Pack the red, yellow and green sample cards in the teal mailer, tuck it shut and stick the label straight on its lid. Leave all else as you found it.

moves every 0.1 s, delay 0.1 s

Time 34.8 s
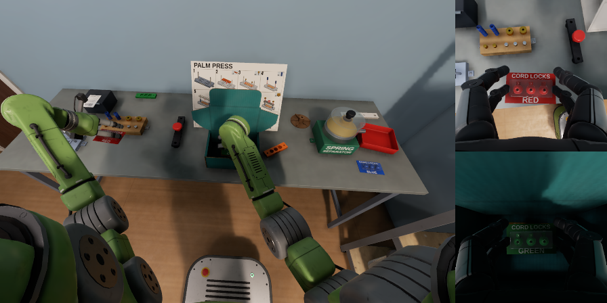C554 R507656374502588548600501495072t518456647i518544646m482544647r482455647e535617274 L393622365509584554598501482072t518544647i518456647m482455646r482545646e427604277 E503554

L553495491500505499500
L553496491500504499500
L554496491500504499500
L553495491499504499500m500506501
L553495491499504499500
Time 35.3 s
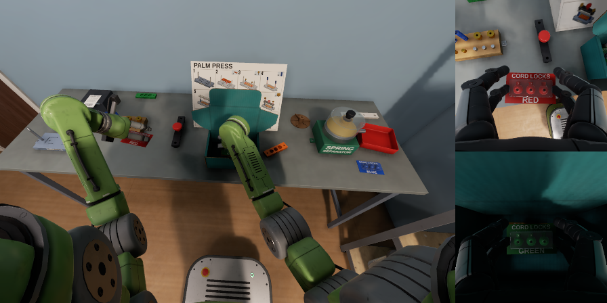C554 R507656374502588548600501495072t518456647i518544646m482544647r482456647e535617274 L421619360513584553597501475072t518544647i518456647m482455646r482545646e440606268 E503554

L552496491500504499500r500494501
L544497493500504499500
L533497494500503500500m500506500
R500500500 L519498496
hold
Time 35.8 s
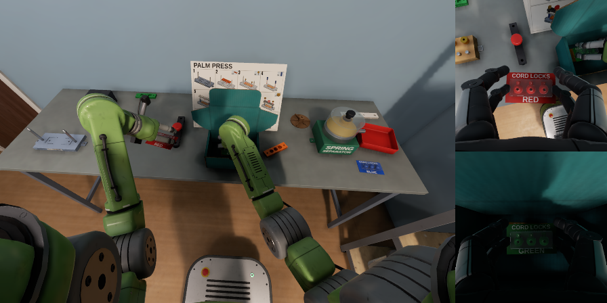C554 R506656374502588548600501495072t518456647i518544646m482544647r482456647e535617274 L443617356516584552595501470072t518544647i518456647m482455647r482545647e447606261 E503554

Lm500507499r500493499
hold
hold
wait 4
Rt500494500i500506500m500496500r500505500 Lr500492500
Rt500493500i500507500m500499500r500502500
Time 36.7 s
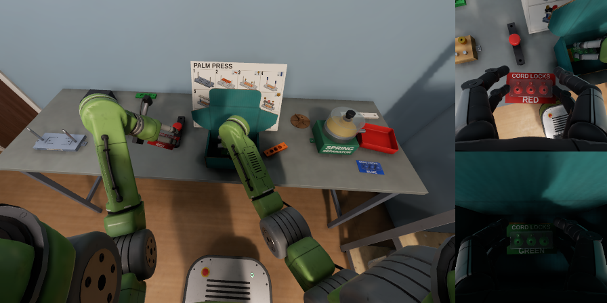C554 R506656374502588548600501495072t518456647i518544646m482544647r482456647e535617274 L444617356517584552595500469072t518544647i518456647m482455646r482545647e447606260 E503554

Rm500500501r500501500
Rm500500501r500500501
Rm500501500r500499500
Rm500501500r500498500 Lr500492499
Rm500502500r500498500 Lm500508500
Rm500503500r500496500
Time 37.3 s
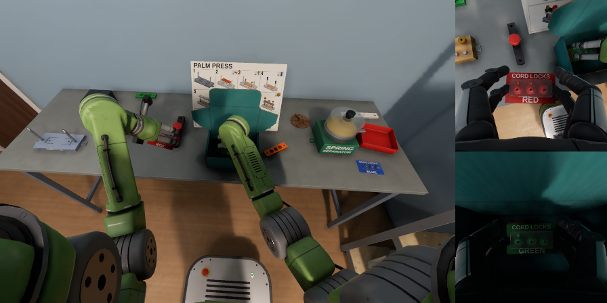C554 R506656374502588548600501495085t518449647i518551646m482547647r482453647e535617274 L444617356517584552595500469072t518544647i518456647m482455646r482544647e447606260 E503554

Rm500503500r500496500
Rm500503500
R501493498m500503500
R501480497
R500468492 L508501499
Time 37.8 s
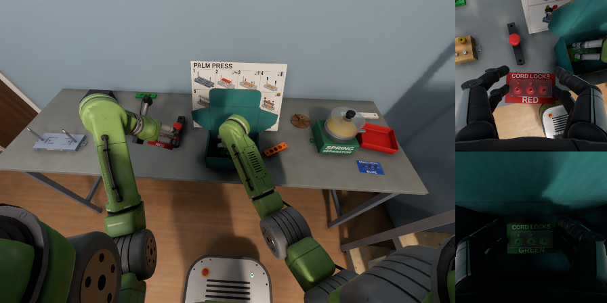C554 R506654373502588548600501495086t518449647i518551646m482550647r482450647e535617274 L444617356517584552595500469072t518544647i518456647m482455647r482544646e447606260 E503554

R499460484 L522503501500498500500m500509500
R501456479500501499500 L536505504500496500500r500492500
R506455477 L547506506500495500500
R517461479499499500500 L553507507500494500500
R532471482499496500500 L555508508500494500500r500492500
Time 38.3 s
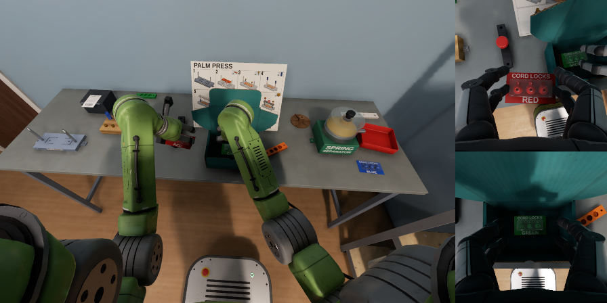C554 R508632365502587549600500494086t518449647i518551646m482551647r482450647e535611271 L461620359513584553597500475072t518544647i518456647m482455647r482545646e450608260 E503554

R543480485499495500500 L556508507500494499500
R548487487499494500500 L556507507501494499500
R550491488500494499500e518504489 L555507507501494500500m500509499
R550492488500494499500e517504490 L554508507501494500500
R550491489499494499500e515500492 L549507506501495499500
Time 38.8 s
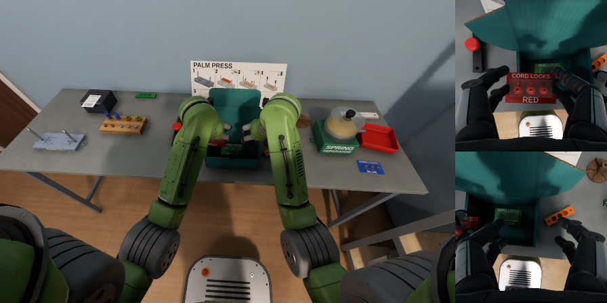C554 R531623357497587548600500505086t518449647i518551646m482551647r482450647e544610264 L490624363506584554599500487072t518544647i518456647m482456647r482545646e458607265 E503554

R550491489499495500500e514497494 L540505505500496499500r500491500
R549492489500495500500e514498496 L526504503500497499500
R548492489500494499500e514501500 L511501501
R543492490500495499500e513500503 Lr500490500
R535493492500496500500e511497503 Lm500508500
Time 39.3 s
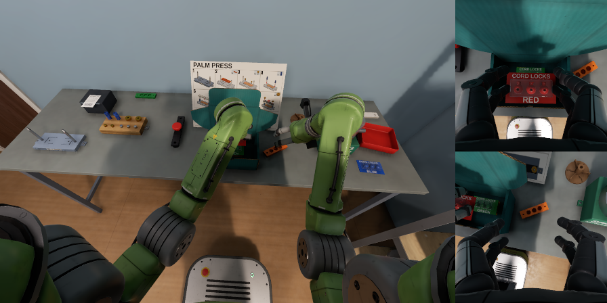C554 R558618351492588548599500516086t518449647i518551646m482551647r482450647e551610260 L506627365504584554600500493072t518544647i518456647m482456646r482545647e466605271 E503554

R523495494e508496502
R510498496500499499500 L499500499
hold
hold
hold
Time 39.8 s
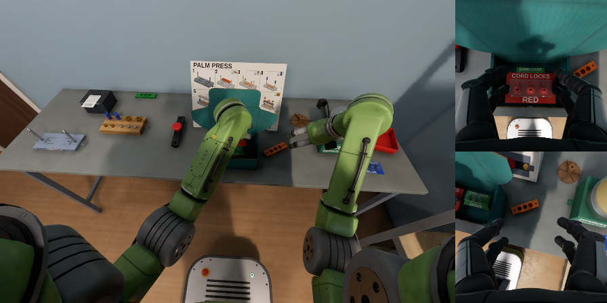C554 R566617349491588547598500520086t518449647i518551646m482551647r482450647e555610261 L505627365504584554600499493072t518544647i518456647m482455647r482544647e465606271 E503554

hold
hold
R498499499 L498499499r500490499
hold
hold
hold
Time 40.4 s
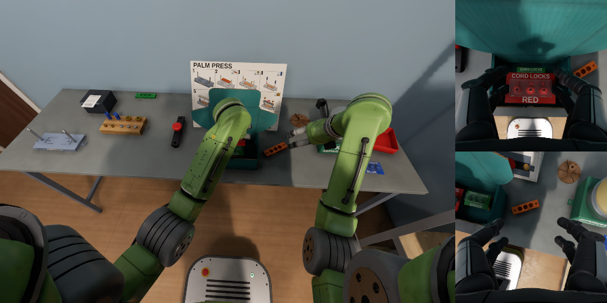C554 R566617349491588547598500520086t518449647i518551646m482551647r482450647e555610261 L505627365504584554600499493072t518544647i518456647m482455647r482544647e465606271 E503554

R498499505499494500500t500506500i500494500m500495500r500505500 L499510505500501500500m500510500
R498498511499487499500t500512500i500488500m500490500r500510500 L499522511500502501500
R498498516499482498500t500512500i500488500m500489500r500511500 L499529515m500510499r500491499
R497499518498479498500i500488500m500489500r500511500 L499530516501502500500
R496498519498478498500t500504500i500488500m500488500r500512500 L499527511
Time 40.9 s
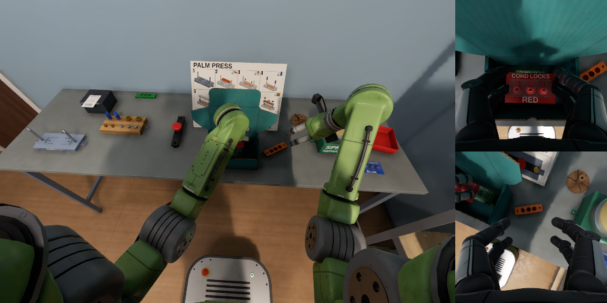C554 R565617355483589543592499540064t518460647i518540646m482542647r482459647e557607266 L505637370505584554600500491072t518544647i518456647m482455647r482544647e466608273 E503554

R496497518498477498500t500507500i500488500m500488500r500512500 L499521506
R497497518499477497500t500512500i500489500m500488500r500512500 L499517503
R497497519499477497500t500512500i500495500m500494500r500506500 L499514502
R496497519499478498500t500506500i500496500m500494500r500505500 L499513501
R495498519499478498500t500502499m500497499r500503499 L500512501
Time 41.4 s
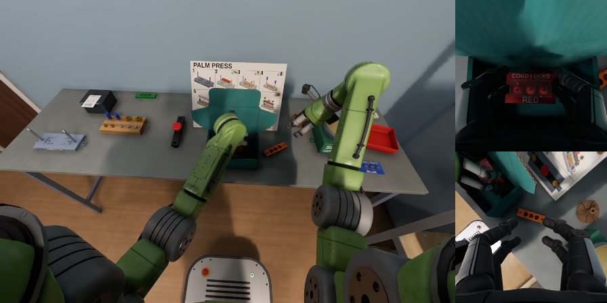C554 R563616365471591528566498575037t518474647i518526647m482527647r482473647e561598281 L505648374505584555599500490072t518544647i518456647m482456646r482544646e465612273 E503554

R495498519498477498500t500505498i500491498m500491498r500509498e504476528 L500507500m500510500r500491500e500503501
R496497520498477498500t500502499i500498499m500498499r500502499
R496497519499478498500t500505499i500495498m500494498r500506498
R496498518499479497500t500499501i500503501m500503501r500497501
R496498516499481497500 L499500499
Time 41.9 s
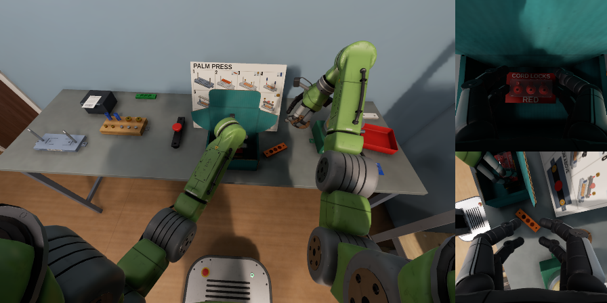C554 R561617376465593510528500596026t518478646i518521645m482520645r482480645e564586297 L505651374505584555599500490072t518544647i518456647m482456647r482545647e465614273 E503554

R496498513500485498500 Lr500490500
R498498506500492499500 Lm500510499
hold
hold
hold
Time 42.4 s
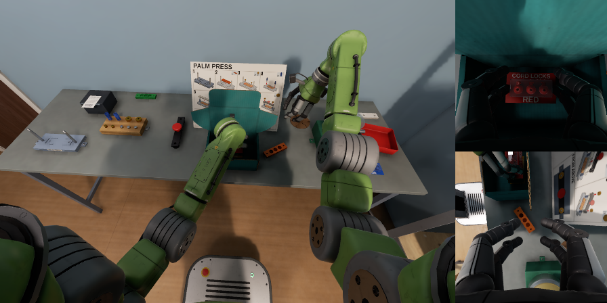C554 R560617380466594503510501599031t518476647i518523646m482524647r482476647e564580306 L505651374506584555599500490072t518544647i518456647m482456647r482545647e465614273 E503554

Lt500503500i500497500m500507500r500492500
Lt500507500i500493500m500501501r500497501
Lm500500501r500498501
Lm500499500r500499500
Lm500499500r500501500
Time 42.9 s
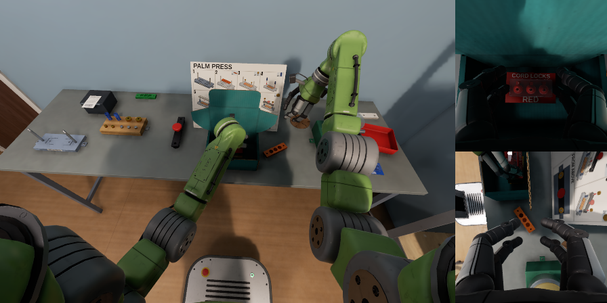C554 R560617380466594503510501599031t518476647i518523646m482524647r482476647e564580306 L505651374506584555599500490084t518550647i518450647m482454647r482545647e465614273 E503554

Lm500498500
Lm500498500r500502500
Lm500497500r500503500
Lr500503500
Lm500497500r500504500
L499498498500501500500
L497490494500503500500r500503500
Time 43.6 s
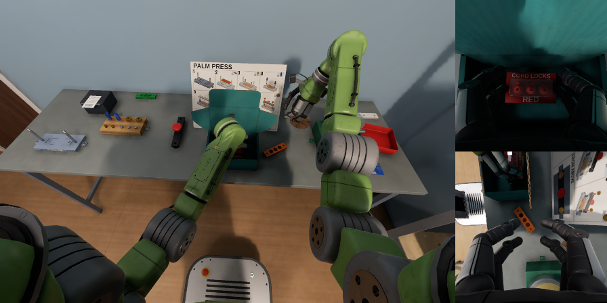C554 R560617380466594503510501599031t518476647i518523646m482524647r482476647e564580306 L505652374506584554599500490085t518551647i518450647m482450647r482550647e465614273 E503554

R499499499 L494479490500504500500r500501500
L492469485500506500500
L490462481500508500500
L489460480500509500500
L489461481500508500500e494496495
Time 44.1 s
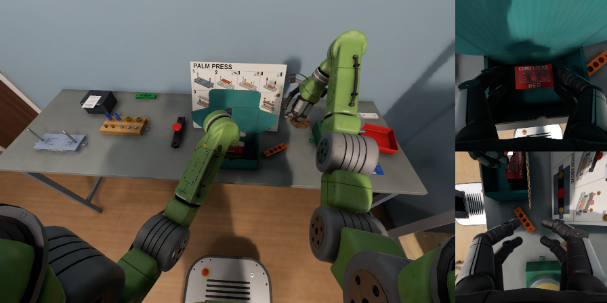C554 R560617380466594503510501599031t518476647i518523646m482524647r482476647e564580306 L501637366512584554598500479085t518551647i518450647m482450647r482551647e462612268 E503554

Re499491497 L490467484500507500500e497499499
Re500491498 L493475487499506501500e498499502
L496486492e500498503
L498495497e500499503
Le500499502
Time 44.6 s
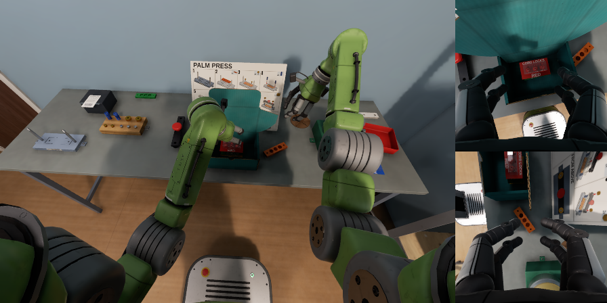C554 R560616380466594503511501599031t518476647i518524646m482524647r482476647e564577306 L498624360516584552595501469085t518551647i518450647m482450647r482551647e460610267 E503554

hold
L498499500500501500500t500497500i500502500m500502500r500498500
L489494502500504500500t500491500i500508500m500507500r500492500e498501505
L478488505499507501500t500488500i500511500m500511500r500489500e495499509
L467483509499510501500i500511500m500511500r500489500e492494514
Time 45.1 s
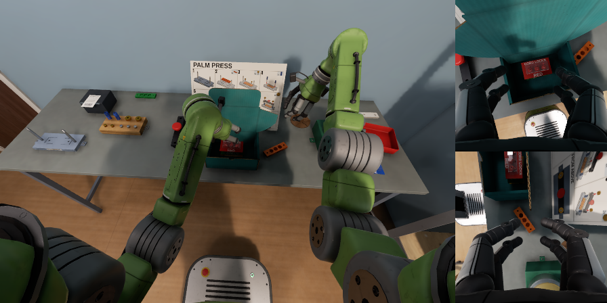C554 R560615380466594503510501599031t518476647i518524646m482524647r482476647e564576306 L495622361518584551594501465075t518545647i518454647m482453647r482547647e459609267 E503554

L460480512499513502500t500494500i500512500m500511500r500488500e489490519
L456481514498517503500t500494500i500512500m500512500r500488500e487489527
L457483516498520503500t500490500i500512500m500512500r500488500e485486532
L463488517497522503500t500488500i500506500m500511500r500489500
L469492517497523504500t500495500i500506500m500506500r500494500
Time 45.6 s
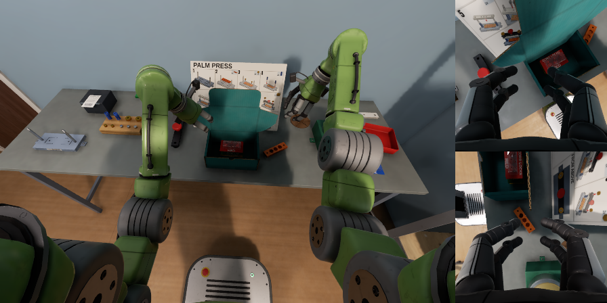C554 R560616380466594503511501599031t518476647i518524646m482524647r482476647e564577305 L474613369529587541579503438045t518532647i518471647m482471647r482530647e453605279 E503554

L474496516498523504500t500494500i500504500m500504500r500496500
L478498516498523503500t500496499i500507498m500506498r500495498
L482501516498522503500t500497500i500502500m500501500r500499500
L484503516498522504500t500499500
L485504516498523504500
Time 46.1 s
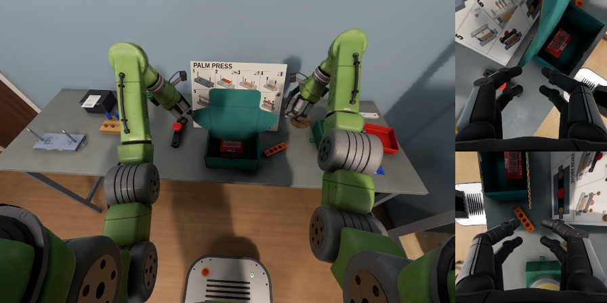C554 R560616380466594503511500599031t518476647i518524646m482524647r482476647e564577305 L461613379537591519540503409032t518524647i518477647m482477647r482524647e445591298 E503554

L486504516498523503500m500499500
L487504516498522503500
L487504515499521504500
L489503513499519504500
L492501509499515503500
